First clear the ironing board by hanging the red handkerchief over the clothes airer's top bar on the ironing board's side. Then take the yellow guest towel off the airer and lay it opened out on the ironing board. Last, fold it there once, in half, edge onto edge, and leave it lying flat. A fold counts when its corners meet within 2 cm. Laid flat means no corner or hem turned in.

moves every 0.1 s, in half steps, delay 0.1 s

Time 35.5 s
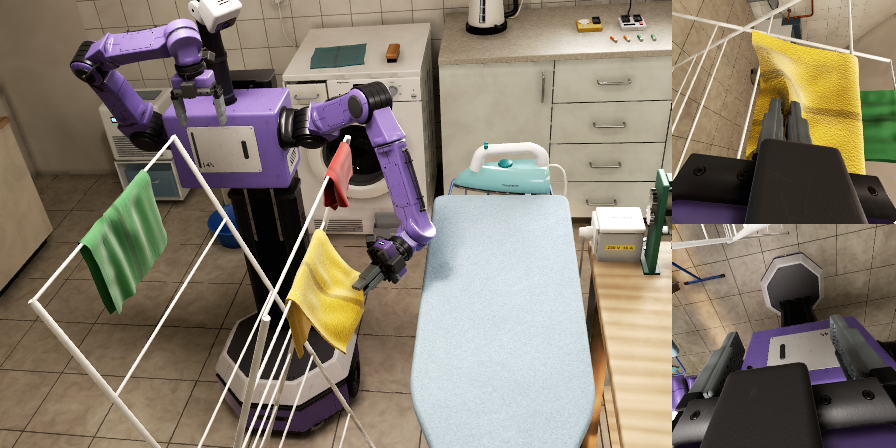C534 R395690656500600500402500518094e323656693 L484765570430523432463407507008e499685651

L599448465493504465500e490494496
L604464465494506475500e513522494
L608478466496506483500e531548488
L613488466497508489500
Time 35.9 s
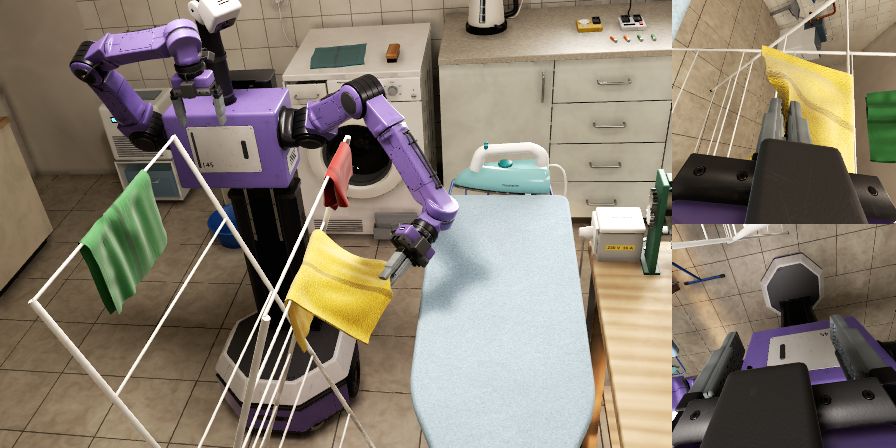C534 R395690656500600500402500518094e323656693 L503755563435536433443419512008e498685650

L612494468498508492500
L613500476497508489500
L612512489497506486500
L607530514494502482500
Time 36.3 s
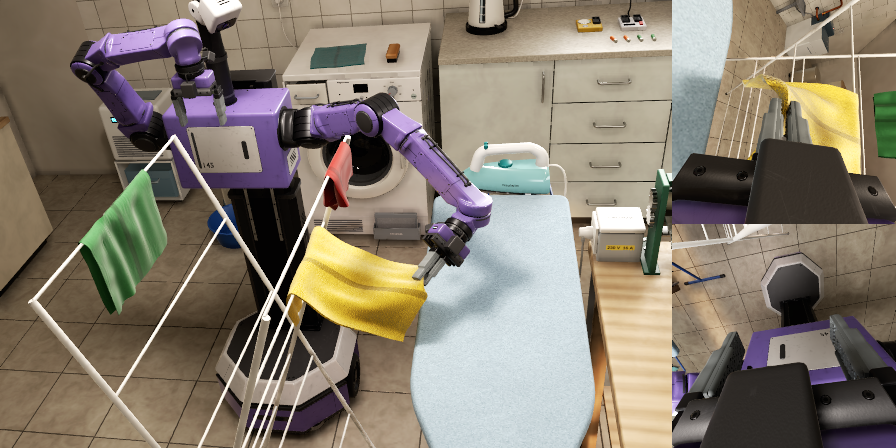C534 R395690656500600500402500518094e323656693 L519754558433538436440422516008e505696649

L596548535494500480500
L584562554493496477500
L574570562493494477500e518514516
L569574564494490475500
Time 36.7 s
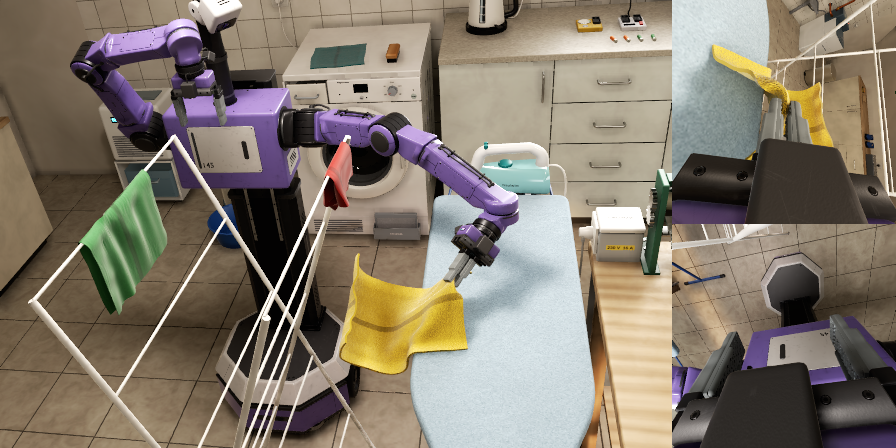C534 R395690656500600500402500518094e323656693 L536761563437544436432429519008e511709651

L567576563494486475500
L574572560495482474500
L586564555496478476500
L600546543498476480500
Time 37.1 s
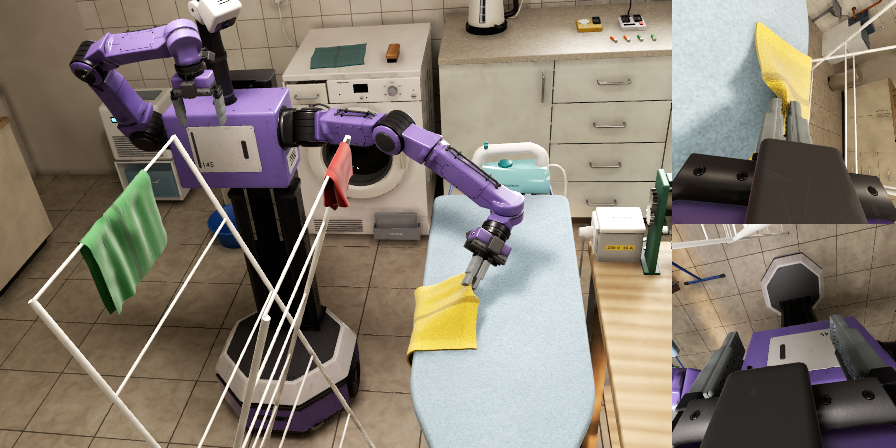C534 R395690656500600500402500518094e323656693 L548774573448549430421440516008e514709654

L611530533498474485500
L619514524500472488500
L621508525499468490500
L620502534501466491500
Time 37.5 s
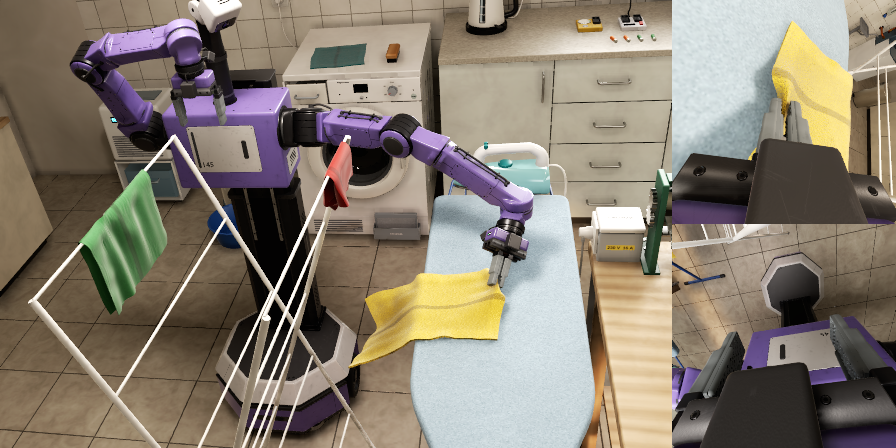C534 R395690656500600500402500518094e323656693 L566780580464553423414449505008e518716658

L618500545501464491500
L614498556502464489500
L609500563500464488500
Re500502500 L601500572501462487500e513488525
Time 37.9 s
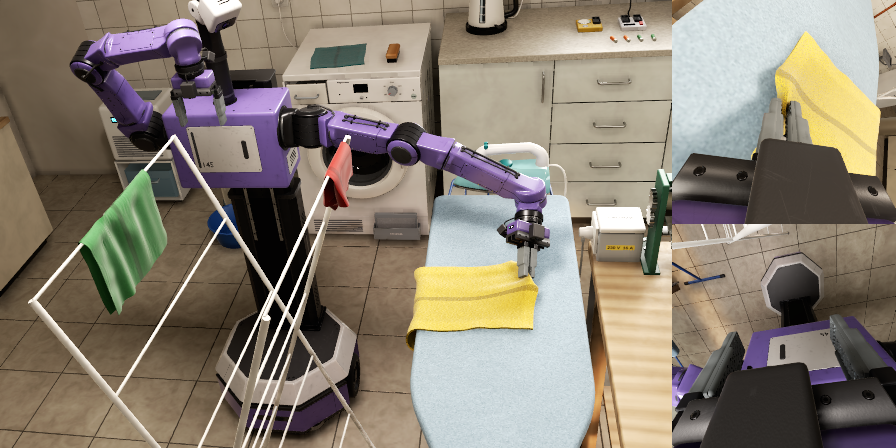C534 R395690656500600500402500518094e323656693 L585781587482555418413453487008e522725664

Re501502498 L596500580503462488500e509474520
L586500589505462489500e506458513
L579500596506462487500e502450508
L567502605506462487500e497444498
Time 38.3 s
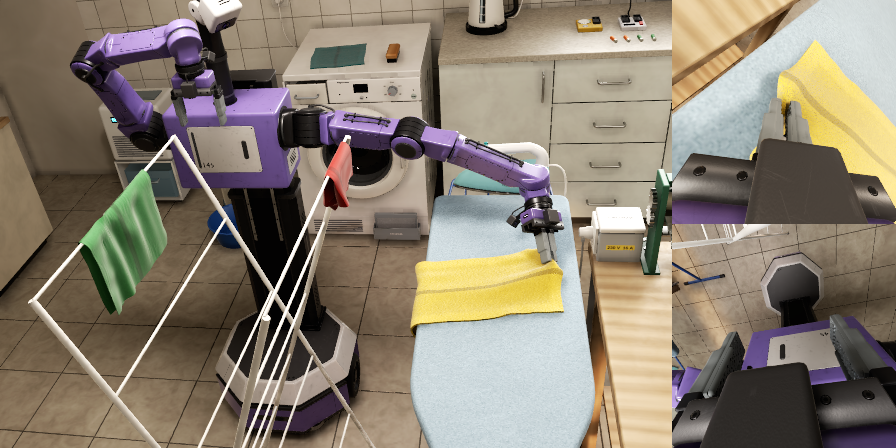C534 R395690656500600500402500518094e323656693 L602781599503556417414459469008e524722668

L556502612506462487500e490442489
L539500616507462488500
L523500620508462486500
L504498620510464487500
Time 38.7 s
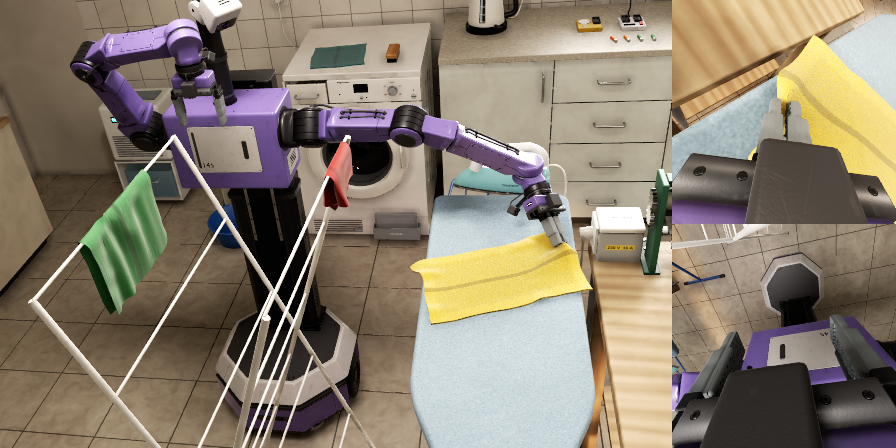C534 R395690656500600500402500518094e323656693 L612781618525558422421466450008e523712668

L488500622510466487500
L471500616512468488500
L457502612512470488500
L445500605510474492500e462452470
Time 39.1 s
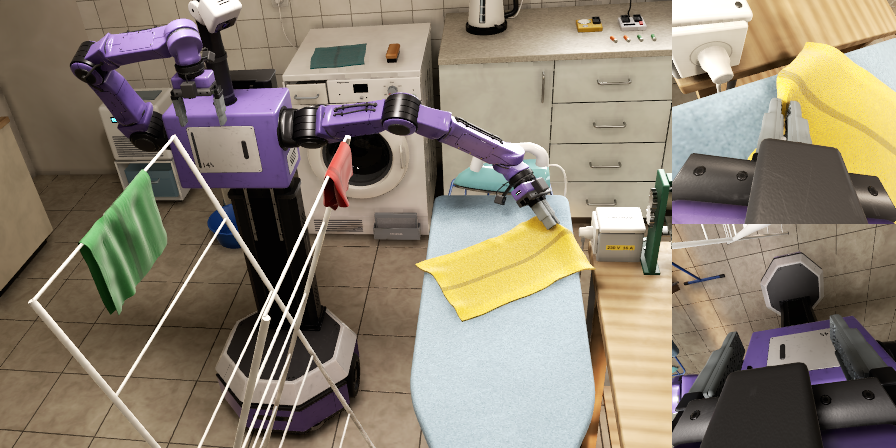C534 R395690656500600500402500518094e323656693 L611781638544559433431475433008e519702664

L434500600506474494500
L428500594501476498500
L427502584499476502500
L445500558499484502500
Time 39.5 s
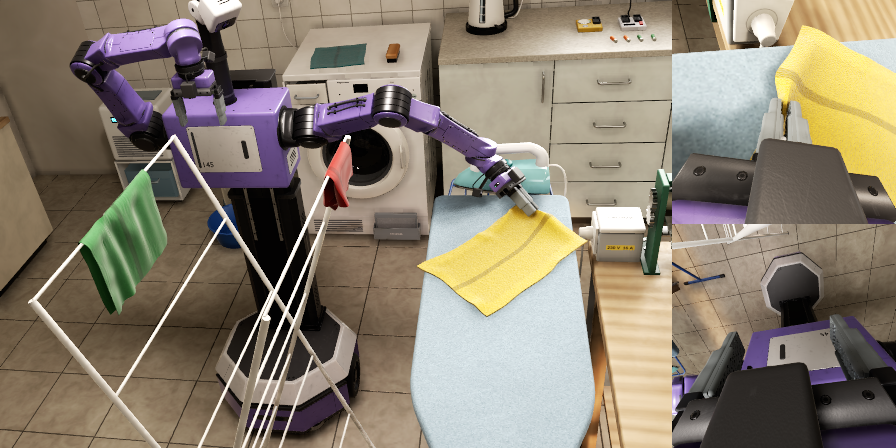C534 R395690656500600500402500518094e323656693 L601781656556560443441480421008e513694660

L469500528499492502500
hold
L498502499
hold
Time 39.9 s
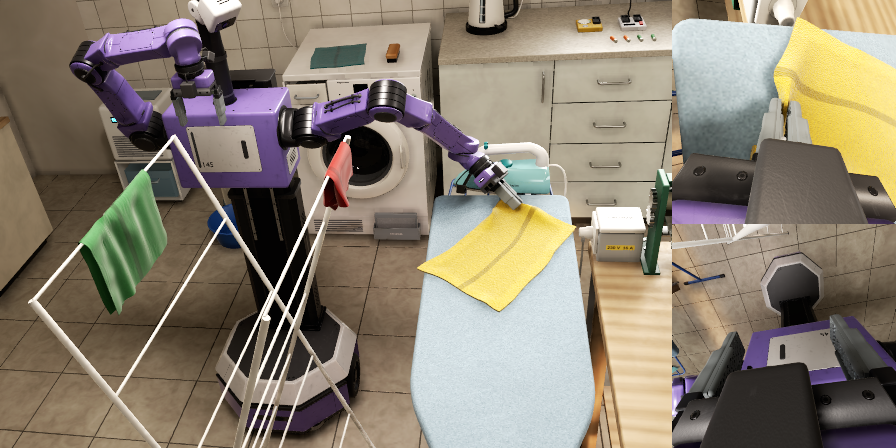C534 R395690656500600500402500518094e323656693 L595781663560560447447479417008e511690659

hold
L498498499500500500518
hold
hold
